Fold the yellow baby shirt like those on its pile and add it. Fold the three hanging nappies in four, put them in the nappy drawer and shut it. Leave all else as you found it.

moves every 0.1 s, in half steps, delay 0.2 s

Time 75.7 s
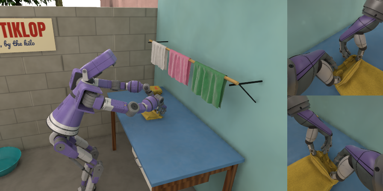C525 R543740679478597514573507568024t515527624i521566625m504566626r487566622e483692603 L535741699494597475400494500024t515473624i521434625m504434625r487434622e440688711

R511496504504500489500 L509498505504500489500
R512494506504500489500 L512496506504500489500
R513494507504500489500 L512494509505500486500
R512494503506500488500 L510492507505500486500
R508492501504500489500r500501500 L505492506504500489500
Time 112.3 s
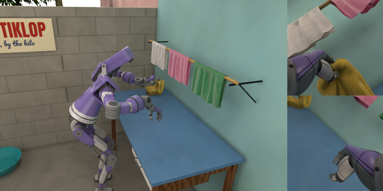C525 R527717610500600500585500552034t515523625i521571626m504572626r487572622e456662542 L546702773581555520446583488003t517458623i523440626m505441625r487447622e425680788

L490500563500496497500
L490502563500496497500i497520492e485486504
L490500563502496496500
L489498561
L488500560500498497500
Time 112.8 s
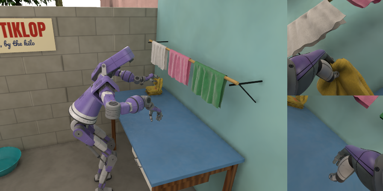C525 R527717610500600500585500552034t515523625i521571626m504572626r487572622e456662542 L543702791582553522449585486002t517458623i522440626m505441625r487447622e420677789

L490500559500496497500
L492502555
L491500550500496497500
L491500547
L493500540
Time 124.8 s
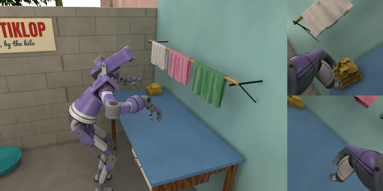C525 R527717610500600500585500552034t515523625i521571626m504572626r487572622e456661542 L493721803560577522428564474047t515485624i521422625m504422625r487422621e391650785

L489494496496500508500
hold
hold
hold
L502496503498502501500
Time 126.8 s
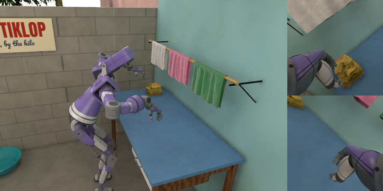C525 R527717610500600500586501552034t515523625i521571626m504572626r487572622e456661542 L501706817529596503405529488047t515485624i521422625m504422625r487422621e398644786

L519498521501508507500e529546511
L513498523501504507500e528524506
L510498520501504504500e525504503
L509496511501504502500e520498503
L507500502e511500501
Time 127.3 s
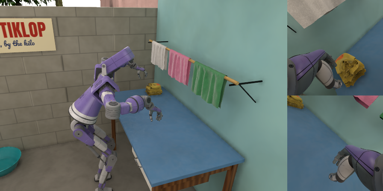C525 R527716610500600500585500552034t515523625i521571626m504572626r487572622e456662542 L505706824521598501402521495047t515485624i521422625m504422625r487422621e407657790

Le503502500
hold
Lt500499500i500501500
L499500498499500498500t500495500i500505500m500505500r500505500
L498502497499498496500i500505500
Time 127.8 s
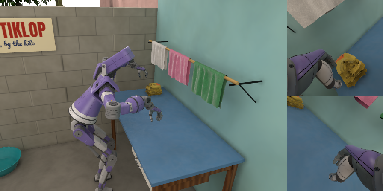C525 R527717610500600500585500552034t515523625i521571626m504572626r487572622e456662542 L506706825521598501402521497047t515485624i521422625m504422625r487422621e409656790

L497508490501498492500t500495500i500505500m500505500r500505500
L498510484502496486500t500496500i500504500m500504500r500504500e465590497
L498514481501492482500t500501500i500501500m500501500e466612488
L494516482501490479500t500492498i500505499m500503499e464608480
L496516478504490476500t500498500i500501500m500501500e466592476
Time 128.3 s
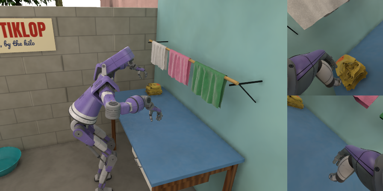C525 R527717610500600500585500552034t515523625i521571626m504572626r487572622e456662542 L506707823529596502404529494034t515478624i521429625m504429625r487429621e405667790

L494520476503490475500t500494499i500504499m500502499e467584470
L496518475503490475500t501488497i500508498m500504499e470582465
L497518477503490475500t500502501i500499501m500500501e475570464
L500520480503492475500i500495501m500498501
L501516482504492476500
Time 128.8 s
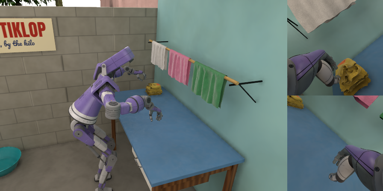C525 R527717610500600500585500552034t515523625i521571626m504572626r487572622e456662542 L506712816551586509416552486019t516469622i521436624m504432625r487430621e394696781

L503518485504494479500i500498500
L506518488504494482500
L508518491504494482500m500501500
L509518493505494481500
L512518493505494481500
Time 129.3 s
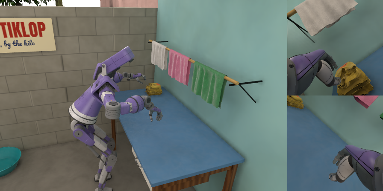C525 R527717610500600500585500552034t515523625i521571626m504572626r487572622e456662542 L507716813566574515428568483031t515476625i521430625m504430625r487430621e392708773

L515518493505494481500t500499500i500501500
L516518495505494481500e516538472
L516518498505496481500
L513516500505496484500
L511514501504496489500r500501500
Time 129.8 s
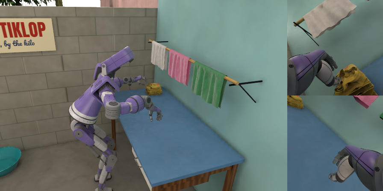C525 R527717610500600500585500552034t515523625i521571626m504572626r487572622e456662542 L511720812576561522441579483030t515476625i521431625m504431625r487430621e394716767

L510510497504496492500
L509506498502498493500
L504504499
hold
hold
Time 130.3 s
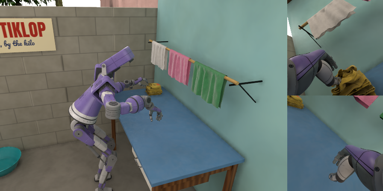C525 R527717610500600500585500552034t515523625i521571626m504572626r487572622e456662542 L514722812581553525449585484029t515476625i521431625m504431625r487431621e401727757

Lr500499500
L501496502t500501500i500499500m500499500
L504492502498498504500
L508486504496498508500e472448555
L513478500499500508500e477442558
L516472498499502508500e512490516
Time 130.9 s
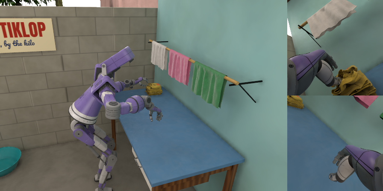C525 R527717610500600500585500552034t515523625i521571626m504572626r487572622e456662542 L515721812579556526447583482031t515476625i521430625m504430625r487430621e399722763

L516476501497500510500e551542468
L515482503496498511500e556542467
L515490503496498511500e540516489
L516496505496500511500e533504500
L518500507497500510500e533502500
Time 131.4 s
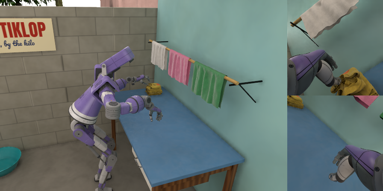C525 R527717610500600500586500552034t515523625i521571626m504572626r487572622e456662542 L519716812574563525440578481031t515476625i521430625m504430625r487430621e406724762

L518502507496500508500e533502500
L520502507496500508500e534502499
L519506508498500507500e534502499
L518506507499500506500e530502497
L518508507e528504494
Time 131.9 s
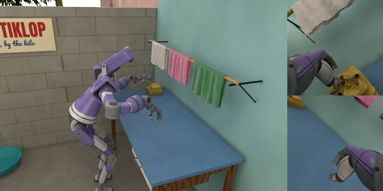C525 R527717610500600500586500552034t515523625i521571626m504572626r487572622e456662542 L524717814568570522434572478031t515476625i521430625m504430625r487430621e417725761

L518510507e527504492
L519516505
L520518507
L518518507
L514516505
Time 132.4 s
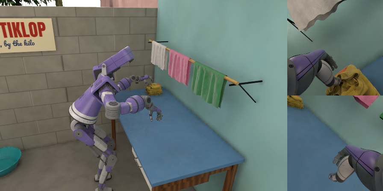C525 R527717610500600500585500552034t515523625i521571626m504572626r487572622e456662542 L529720816567571522433571478031t515476625i521430625m504430625r487430621e422726760

L511512504
L508508504
hold
hold
hold
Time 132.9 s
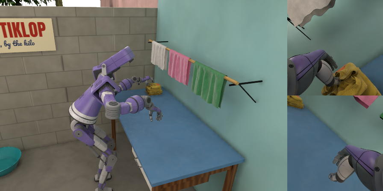C525 R527717610500600500585500552034t515523625i521571626m504572626r487572622e456662542 L532723817567570522433571478031t515476625i521430625m504430625r487430621e425725760

Lt500498500r500504500
Lt500491498i500504499m500502499r500505500
Lt500498500i500502500m500502500r500501500
Lt500495499i500502500r500502500
Lt501489497i500506499m500503499r500502500
Lt500499500i500503500m500504500r500502500
Lt500495499i500504500m500503500r500503500
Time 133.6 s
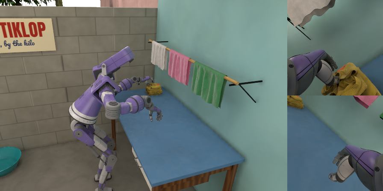C525 R527717610500600500585500552034t515523625i521571626m504572626r487572622e456662542 L532723817567571522433571478025t515472624i521432625m504432625r487433621e425725760

Lt499506502i500499501m500500501r500499500
Lt500503501m500500501r500503500
Lt501494499i500504499m500503499r500504500
Lt500500501i500502500m500502500r500501500
Lt500496499i500503499m500502499r500503500
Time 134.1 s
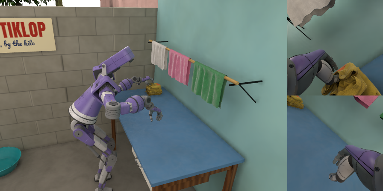C525 R527717610500600500585500552034t515523625i521571626m504572626r487572622e456662542 L532723817567571522433571478018t515469624i521436625m504435626r487437621e425725760

Lt501488496i500507498m500504499r500504500
Lt500500501i500502500m500504500r500501500
Lt500494499i500502500m500501500r500501500
Lt502485494i500508497m500504498r500502500
Lt503473487i499515494m500508497r500504500
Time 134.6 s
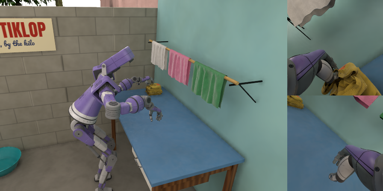C525 R527717610500600500585500552034t515523625i521571626m504572626r487572622e456662542 L532723817567571522433571478003t516459622i521443624m504440624r487441621e425725760

Lt503478489
hold
Li499515494m501504498r500502500
Lt504480490i500516494m501505498
Li500516494
Lr500501500
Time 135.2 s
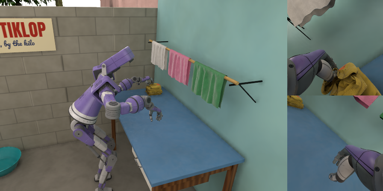C525 R527717610500600500585500552034t515523625i521571626m504572626r487572622e456662542 L532723817567571522433571478000t515453621i520443624m504445623r487445621e425725760

Lt503480489i498516493m500506498r500501500
Lt503479489i498517493
Lr500501500
hold
Li501517493r500501500
Lt504479489r500501500
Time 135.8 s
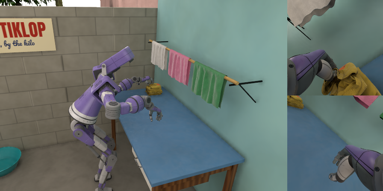C525 R527717610500600500585500552034t515523625i521571626m504572626r487572622e456662542 L532723817567571522433571478000t514453621i519444624m504446623r487447622e425725760

hold
Lt503479489m501506498r500501500
hold
hold
Lt502478488i497518492r500501500
hold
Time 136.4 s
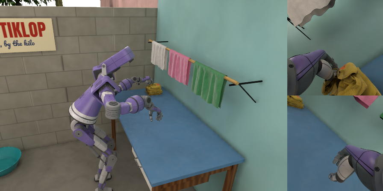C525 R527717610500600500585500552034t515523625i521571626m504572626r487572622e456662542 L532723817567571522433571478000t517452621i523445625m505447624r487449622e425725760

L499500498i495517493
L495500496m500505497
L491502495
L488502494
L485502494i498518492
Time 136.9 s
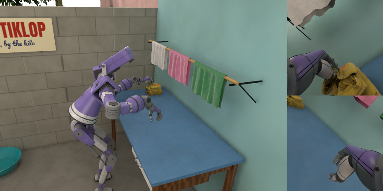C525 R527717610500600500585500552034t515523625i521571626m504572626r487572622e456662542 L531723816567571522433571478000t514451621i522445625m504447624r487450622e424726760

L482500493
L483502491
L484502492
L485504494
L486502495
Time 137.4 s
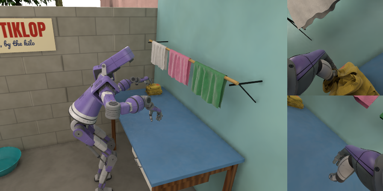C525 R527717610500600500585500552034t515523625i521571626m504572626r487572622e456662542 L527723815567571522433571478000t513451621i517444625m504446624r487450622e421727758

L488504494
L489506496
L489508496
L489508496
L489508496
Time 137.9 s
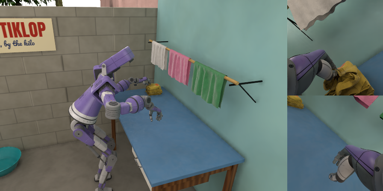C525 R527717610500600500585500552034t515523625i521571626m504572626r487572622e456662542 L523725813567571522433571478000t513452621i517444625m504446624r487450622e417729757

L492510496
L492510496
L493508498e488498504
Le491498505
L499504498
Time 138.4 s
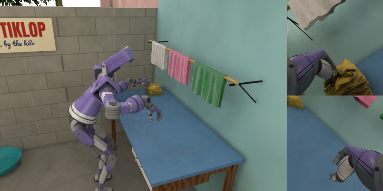C525 R527717610500600500585500552034t515523625i521571626m504572626r487572622e456662542 L521727812567570522433571478000t513452621i517444625m504446624r487450622e414729756

hold
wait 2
Lt506480490m500507497
Lt504492496i503511495m500501498r500495500
Lt503510502i503498499m500493500r500489500
Lt501519503i502491500m500490501r501492500
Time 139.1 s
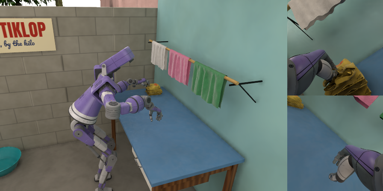C525 R527717610500600500585500552034t515523625i521571626m504572626r487572622e456662542 L520728812567571522433571478000t514452621i518444625m504445625r487448622e413729756

Lt501520503i501491500m500491501r500491500
Li501494501m500496501r500494500
Lt500504500m500499500
hold
Lt500499501i500501500
